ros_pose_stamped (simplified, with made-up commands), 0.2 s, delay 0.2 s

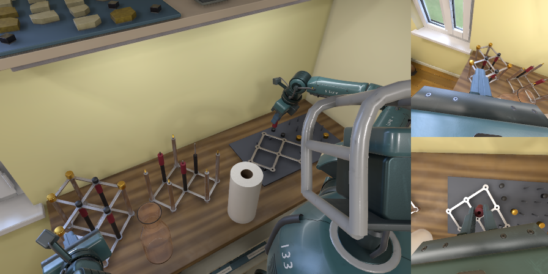R 349 -589 165, 29 -7 -96, -24 -97 0, 18. L 537 205 317, 82 -30 -49, -34 -94 1, 0. Base. Camera 123 308 906, 38 -62 -69, -85 -52 -1
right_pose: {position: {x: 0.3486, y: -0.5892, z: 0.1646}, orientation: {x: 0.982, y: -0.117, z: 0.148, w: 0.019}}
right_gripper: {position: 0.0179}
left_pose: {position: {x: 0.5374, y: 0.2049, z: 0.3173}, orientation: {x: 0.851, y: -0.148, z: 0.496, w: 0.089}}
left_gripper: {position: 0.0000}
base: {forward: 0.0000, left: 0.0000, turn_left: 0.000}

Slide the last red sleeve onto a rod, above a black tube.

right_pose: {position: {x: 0.4069, y: -0.5027, z: 0.1896}, orientation: {x: 0.982, y: -0.117, z: 0.149, w: 0.018}}
right_gripper: {position: 0.0094}
